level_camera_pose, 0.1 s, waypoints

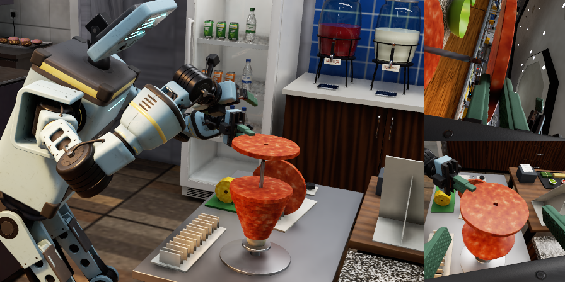R 73 356 1425, 50 43 75, 86 -36 -36, 110. L 143 504 1647, 47 2 -88, 3 -100 -1, 13. Base. Camera 869, 2 30 95, 100 -5 0
R518589606550543575586464464110 L536626662547502412503400499013 B500500500

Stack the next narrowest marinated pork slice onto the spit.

R518589606550542576586463464110 L534627659545501411500400499000 B501500500
